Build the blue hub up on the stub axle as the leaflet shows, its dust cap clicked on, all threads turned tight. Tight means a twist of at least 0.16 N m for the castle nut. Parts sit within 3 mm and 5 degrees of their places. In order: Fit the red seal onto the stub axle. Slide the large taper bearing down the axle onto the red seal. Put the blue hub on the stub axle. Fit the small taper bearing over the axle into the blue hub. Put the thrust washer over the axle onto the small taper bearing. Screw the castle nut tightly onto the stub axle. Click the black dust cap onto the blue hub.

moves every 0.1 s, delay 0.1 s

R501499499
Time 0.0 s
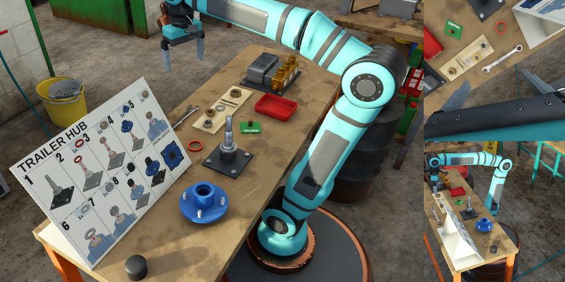C542 R476641501500600500422500437110

B498497500
B491491500
B482481500
B472471500
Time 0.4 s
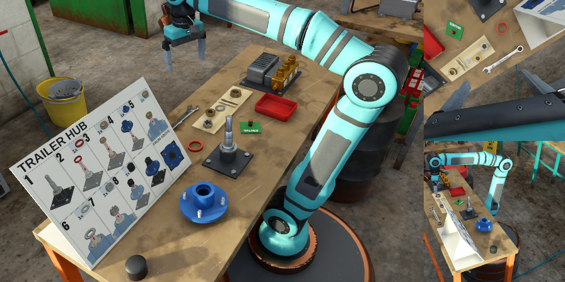C542 R480641500500600500422500437110

B464462500
B458456500
R501499500 B454452500
B453450500
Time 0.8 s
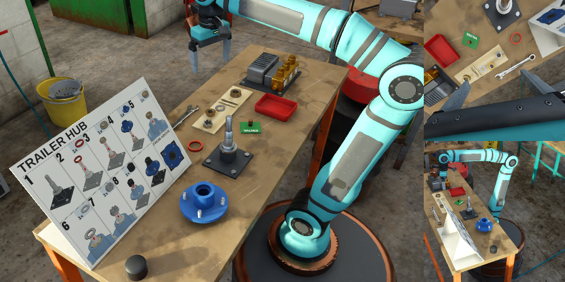C542 R507641498500600500422500437110

B453450500
B455452500
B459457500
B466464500
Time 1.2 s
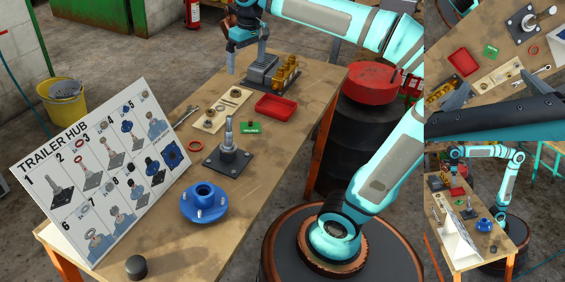C542 R532641496500600500422500437110

B474472500
B483482500
hold
hold
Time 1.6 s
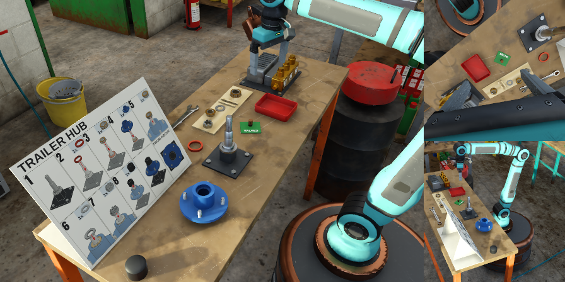C542 R541641495500600500422500437110

hold
hold
hold
R491507495503492503460
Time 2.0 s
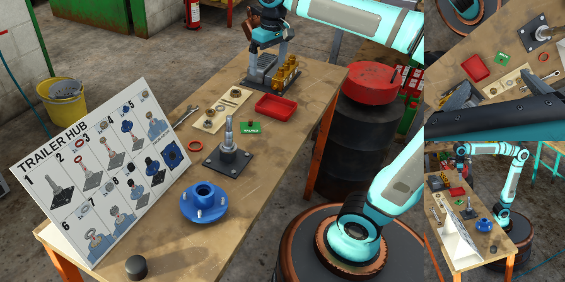C542 R540641495500600500422500437110

R480515492506484506460
R468524488509475509460
R461529485510470512500
R458532484510467514500
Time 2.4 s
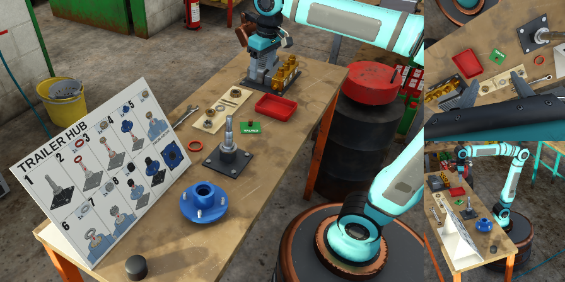C542 R532647493492599506437500422069

R455533482510466516500
R455532481508465517500
R454532480507465518500
R454532480505465518500
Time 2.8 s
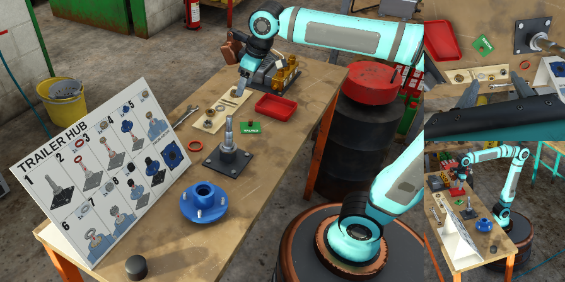C542 R516659486470595508474500403069

R455532479503465519500
R455532478501465519500
R455532477500465519500
R456531477498466519500
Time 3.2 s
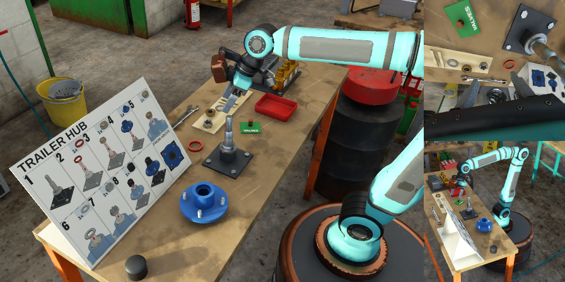C542 R504668480454589496507500400069

R457532476496466518500
R458533476495466518500
R460535476494468516500
R467533479494474513500
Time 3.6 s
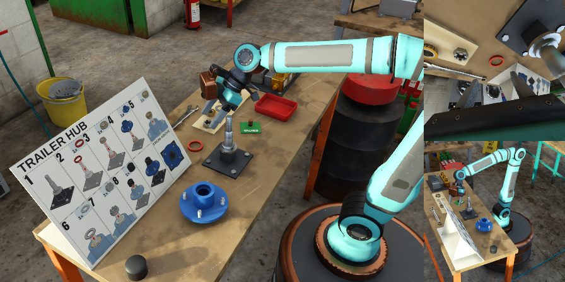C542 R489680471443577471546500411069

R476528483495481510500
R487518489
R494509494
R499503498499498501500
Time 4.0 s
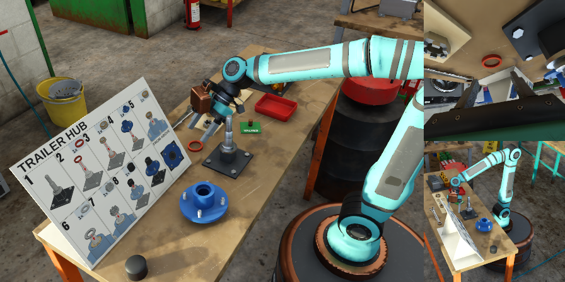C542 R484686468443572461557501418069

hold
hold
hold
R498511498
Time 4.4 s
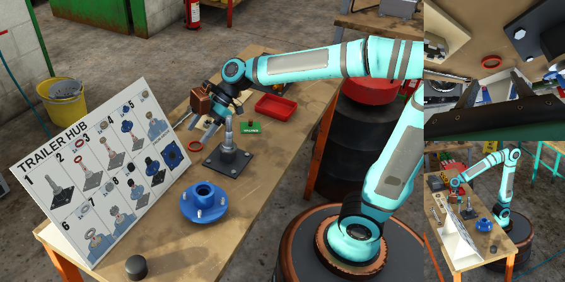C542 R484687468443572460557500418069

R496522497
R495529496
R497525497
R499516498
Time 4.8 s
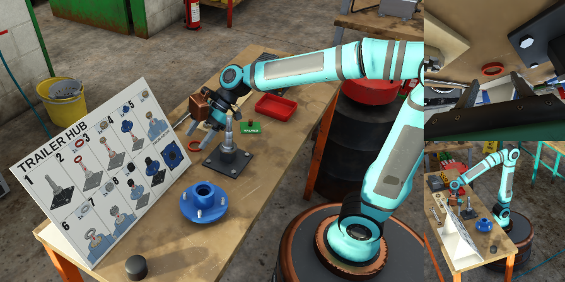C542 R483694467443572460557500418069

hold
hold
hold
R501498500500500500460
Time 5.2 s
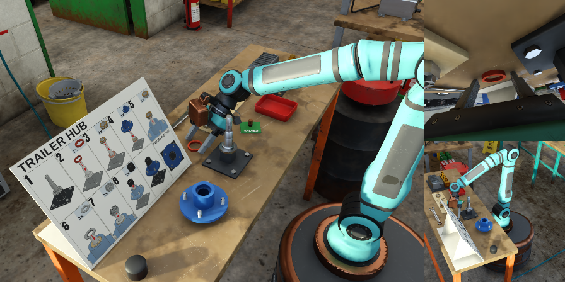C542 R482696467443572460557500418068

R501498500500500500460
R501498500500500500460
R501499500500500500490
R501499500500500500490
R501499500500500500490
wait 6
R502498499
hold
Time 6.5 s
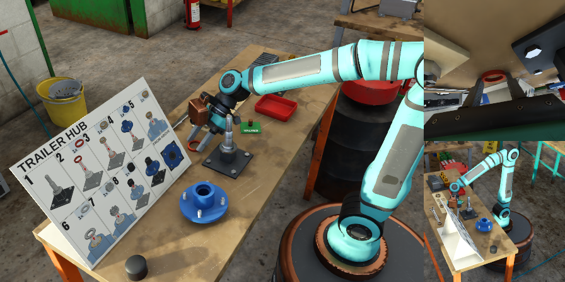C542 R483696467443572460557500418048

hold
hold
hold
R501482500500503501500
R500466500500506501500
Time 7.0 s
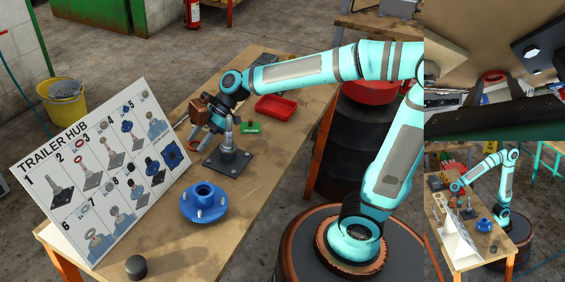C542 R483694467443572461556500417048

R501446501500510501500
R502437500500512500500
R504431499500514500500
R508431496500516500500
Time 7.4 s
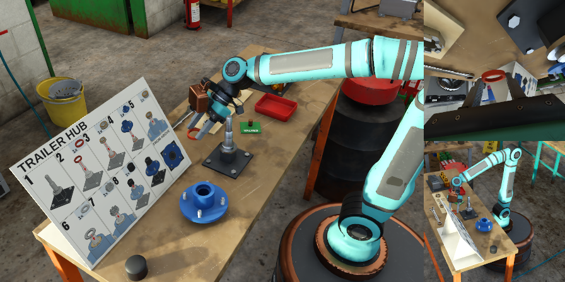C542 R483675467438572468545500411048

R515432492500519500500
R522435488500521501500
R528442485500523501500
R533449482500524501500
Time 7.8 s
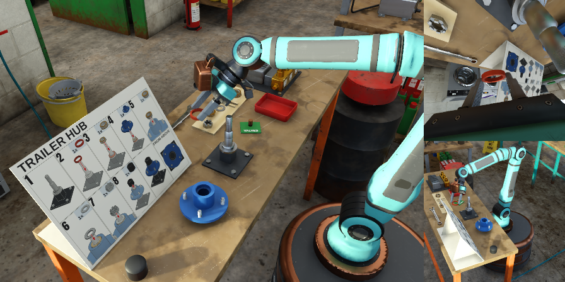C542 R489656464433572483524500403048

R536458479500524500500
R539467477500523500500
R538480477500520500500
R537494478500516500500
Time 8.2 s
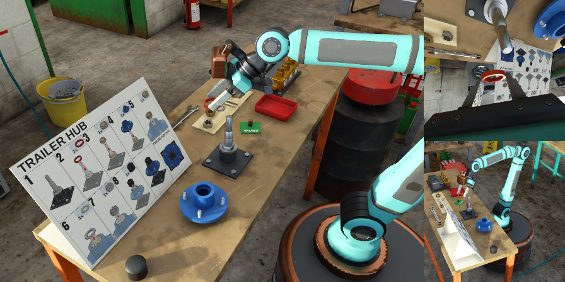C542 R500647458431572498503500400048

R531505481500512500500
R526511484500508500500
R516510489
R509506494
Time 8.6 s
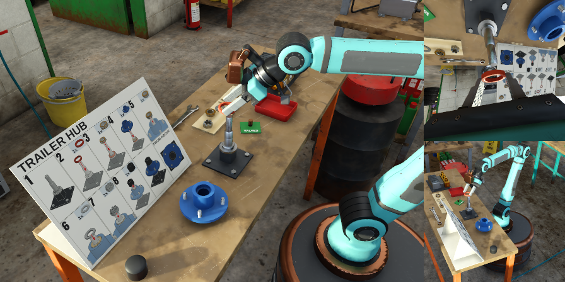C542 R509649453431572506491500400048

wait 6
R500500499
hold
hold
R499510499
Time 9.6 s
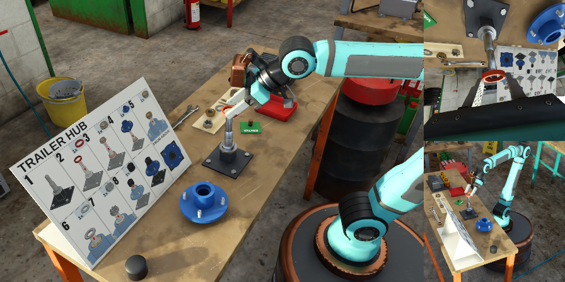C542 R509650452431572506491500400048

R499521498
R499536498
R500545499
R500551499
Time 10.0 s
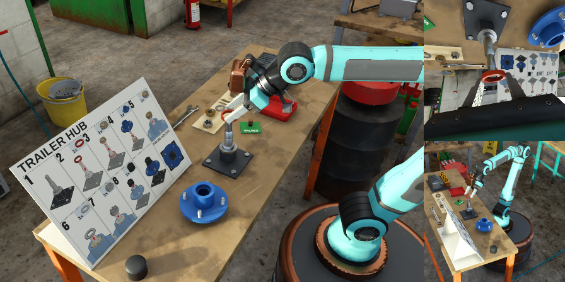C542 R509657452431572506491500400048

R500552500
R500545499
R501537499
R501526499
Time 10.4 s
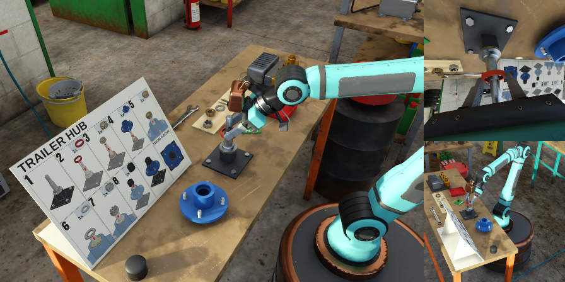C542 R508672452431572506491500400048

R501518499
hold
hold
hold
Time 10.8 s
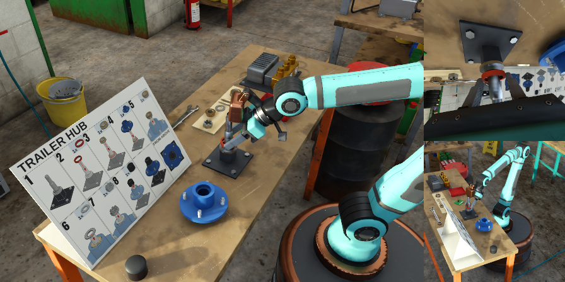C542 R509678452431572506491500400048

R500501500
hold
hold
R500499499
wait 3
R500499499500500500510
R500499499500500500508
hold
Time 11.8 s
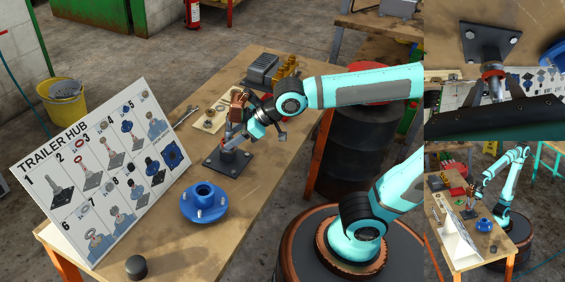C542 R509678452431572506491500400058

hold
R500499500500500502500
R500498500501501506500
R500496500501501510500
R500493500502500513500
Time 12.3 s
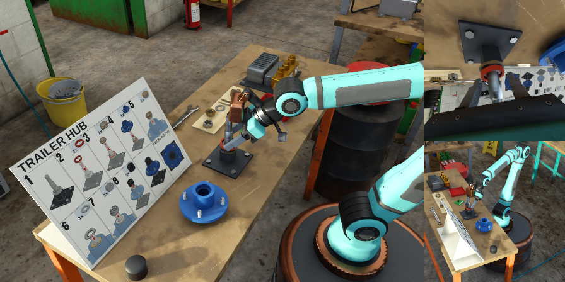C542 R508678452428569507491500400056

R501491500502500514500
R501491500502500513500
R501494499501500510500
R500496499
